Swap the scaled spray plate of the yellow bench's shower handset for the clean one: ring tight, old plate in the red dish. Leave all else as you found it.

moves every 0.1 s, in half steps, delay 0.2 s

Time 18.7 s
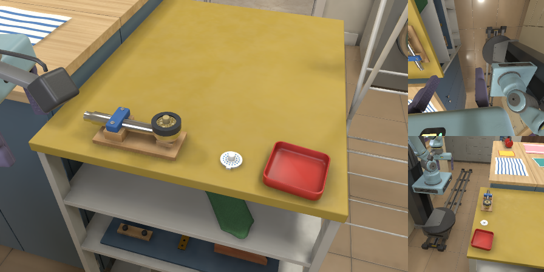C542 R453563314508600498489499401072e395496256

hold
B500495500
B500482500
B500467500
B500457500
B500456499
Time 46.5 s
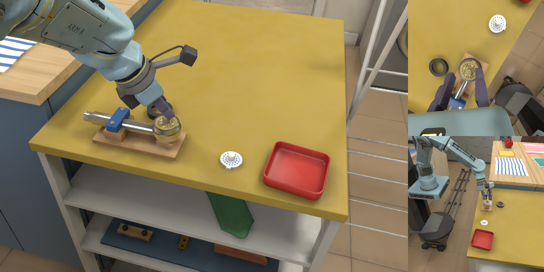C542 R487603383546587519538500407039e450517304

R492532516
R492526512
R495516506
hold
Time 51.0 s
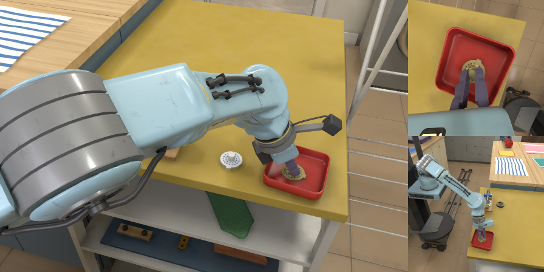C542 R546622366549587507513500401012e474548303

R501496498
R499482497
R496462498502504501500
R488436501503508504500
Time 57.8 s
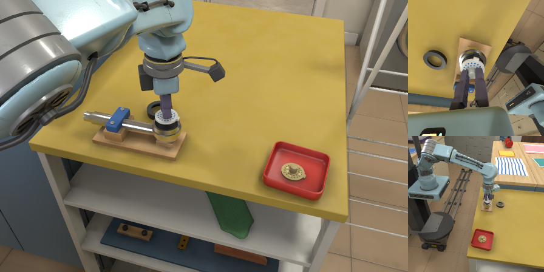C542 R485605385500600500522500403012e462533310

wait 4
R498508499
R498514499500502500500
R500516500
R500514500
R500512500
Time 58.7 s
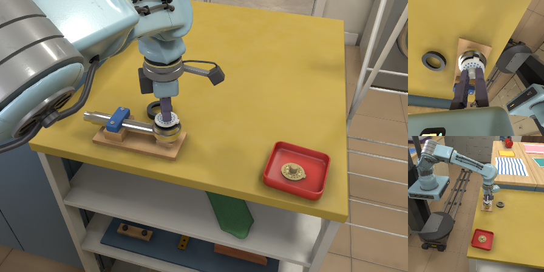C542 R485608385500600500521500402012e463534310

R500508500
R500506500
R500502500
R500502500
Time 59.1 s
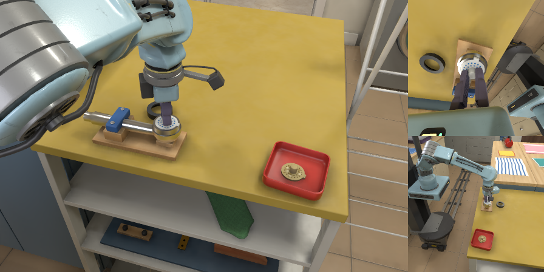C542 R485610385500600500521500402012e463535310

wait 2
R501500498500500500516
R499496497500500500519
R499482497
R501470503500498500522
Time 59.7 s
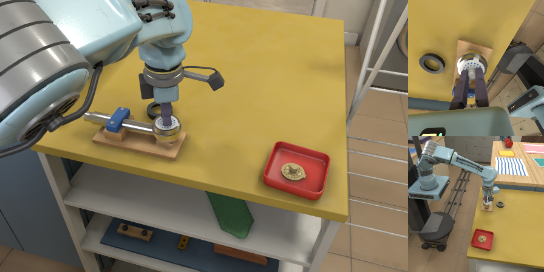C542 R485610385500600500521500402021e463535310

R500470529500492500500
R495480562499486502530
R490498586500480500500
R490518591500480500514
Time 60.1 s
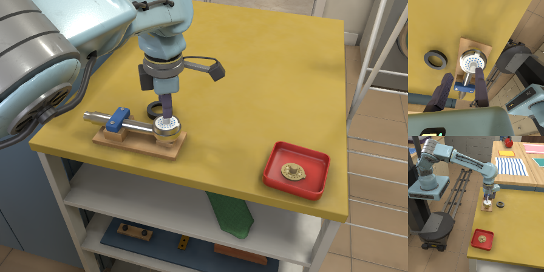C542 R485604389500600500525500403052e461535315

R493544567500486500500
R497564539500492500500e505552536
R500558513e514540513
R498544504
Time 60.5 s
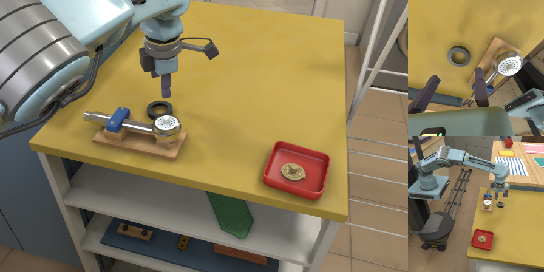C542 R483610405500600500537500407072e459547329

R501522498
hold
hold
hold
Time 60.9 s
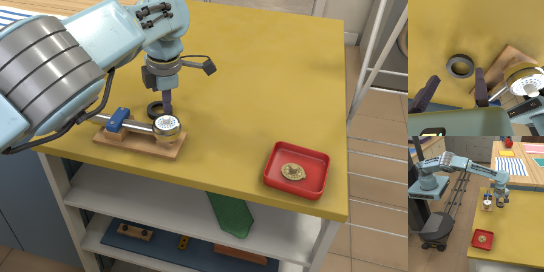C542 R483618406500600500538500407072e460550330

hold
R496516500
R491532500
R492536503
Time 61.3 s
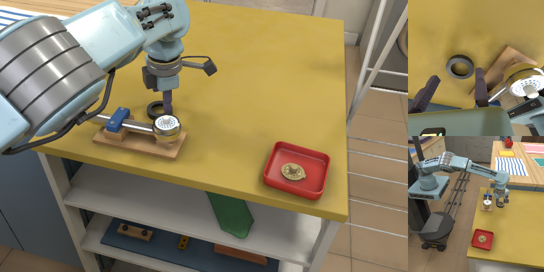C542 R483619406500600500537500407072e461550330

R493530506
R496518505
R499506502
hold
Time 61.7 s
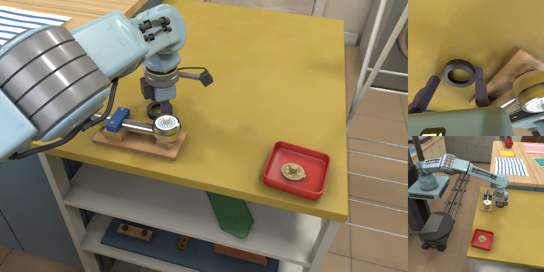C542 R481625407500600500538500407072e461553331

R500500500500500500476
hold
hold
hold
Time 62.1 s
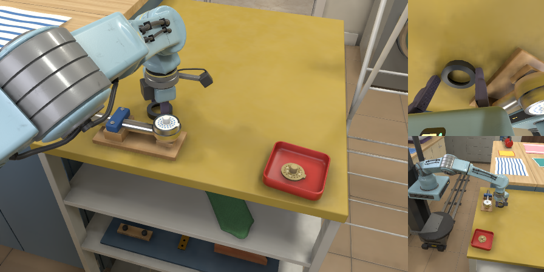C542 R481625407500600500537500407062e461553331

hold
hold
hold
hold
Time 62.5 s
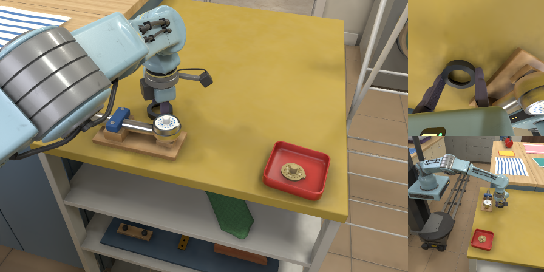C542 R481625407500600500537500407057e461553331

R500486500
R500466500
R500440500
R502422496
R507420472
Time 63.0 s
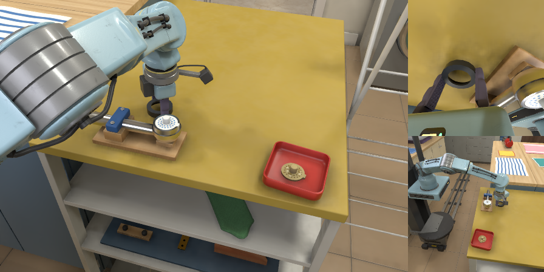C542 R481620407500600500537500407057e460549330

R512430446500498500500e507448443
R521458419
R523486405
R520502410499498502500
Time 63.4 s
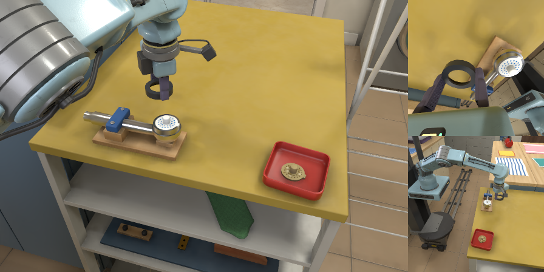C542 R483604399500600500539500408057e460538319

R517508426
R512516457
R503522484
R499518497
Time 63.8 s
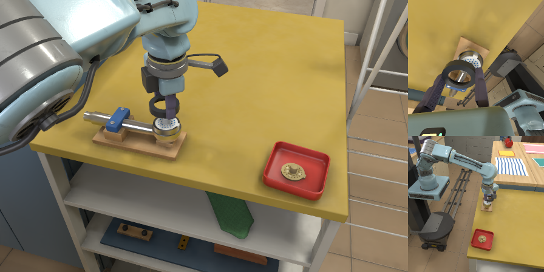C542 R488605381500600500540500408057e464533306

R500506500
hold
hold
hold
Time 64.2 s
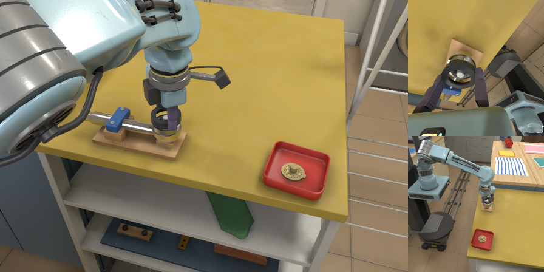C542 R488608380500600500539500408057e464534306

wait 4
R500504500
R500510500
R500512500
R500512500
R500510500
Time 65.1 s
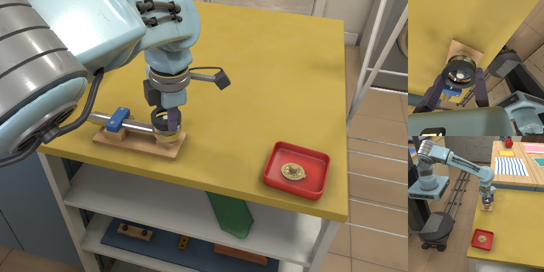C542 R488609380500600500539500408057e464534306

R500510500
R500506500
R500502500
hold
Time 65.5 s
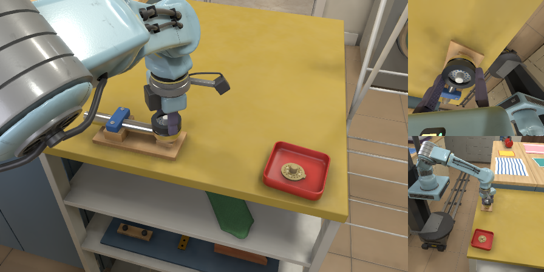C542 R488611380500600500540500408057e465535306

hold
R493502497500532500500e500496496
R483502494500566500500e490484498
R478502496500586500500e464462516
R474502499498596499500e437446539
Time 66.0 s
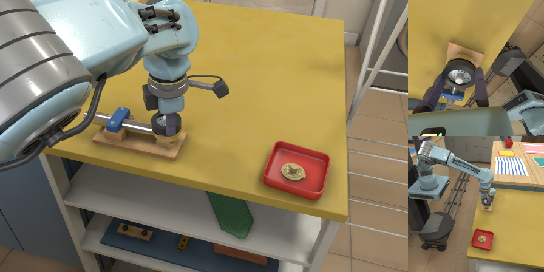C542 R486611380500600500516500401057e464534306

R474502503498600499500e432450545
R477502507498600499500
R479502512498600499500
R482502516498602499500
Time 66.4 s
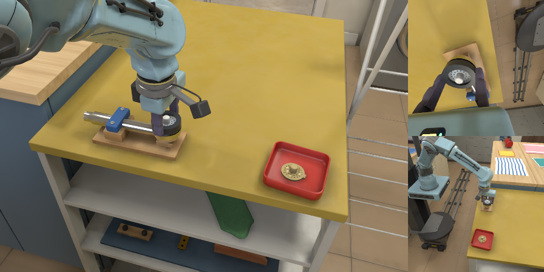C542 R481611381500600500446500416057e452524314

R484502519498604499500
R490502522500604500500
R495502524500606500500
R499502526498608499500
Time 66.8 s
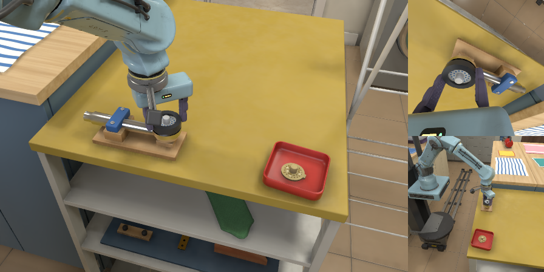C542 R477612385500600500402500478057e445522321

R506502525498612499500
R510502525500614500500
R518502522499618497500
R523502517499620497500e489518532
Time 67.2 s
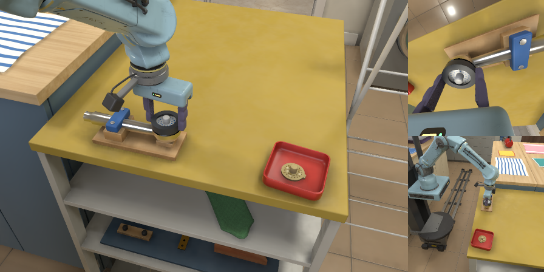C542 R478612391499600500418499557057e440525329

R527502513499618497500
R528502507498618499500
R530502501498618499500
R529504494496616498500
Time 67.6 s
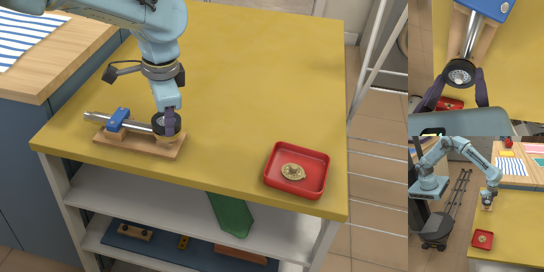C542 R483612394499600501494499600057e438528335

R528502487496618498500
R525502481496616498500
R520502476498616499500
R515502472498618499500
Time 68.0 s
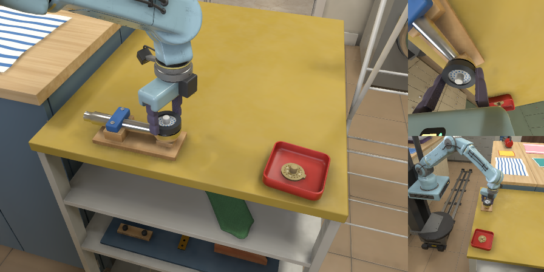C542 R489612392500600501573500568057e435531339

R510502469498618499500e481498511
R502502468498618499500e477496511
R497502470498616499500e469496514
R489502471497616501500e465496519
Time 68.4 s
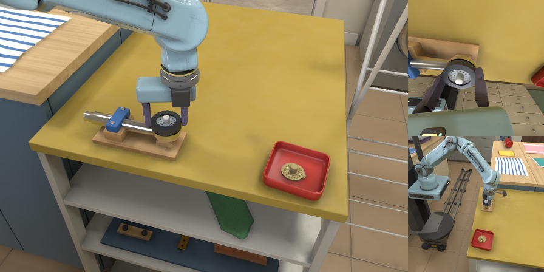C542 R491612386500600501599500485057e430530342

R484502473498616499500e459496521
R482502478498604499500
R483502485497584501500
R489500490498552499500e473508520
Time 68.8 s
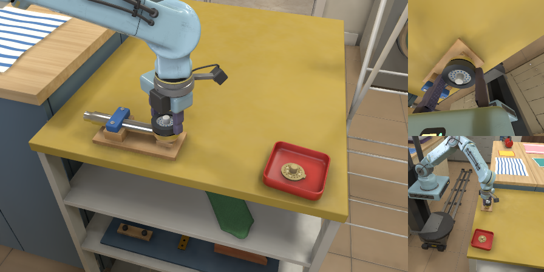C542 R488612381500600501554501416057e422529346

R496500494498520499500
hold
hold
R501500494498500499512
